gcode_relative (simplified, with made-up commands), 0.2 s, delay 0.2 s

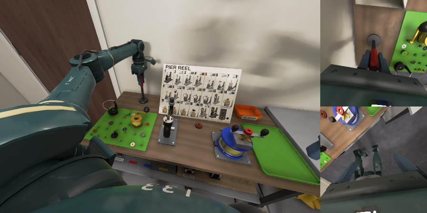R 317 -154 317, 0 0 -100, 0 -100 0, 110. L 540 536 144, 0 1 -100, -96 -29 -1, 24. Base. Head 37 40. Camera 97 51 482, 61 46 -64, 60 -80 0

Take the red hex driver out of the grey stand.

T2 G91 G1 X0.0 Y0.0 Z6.9 A0.0 B0.0 C0.0 S0.4
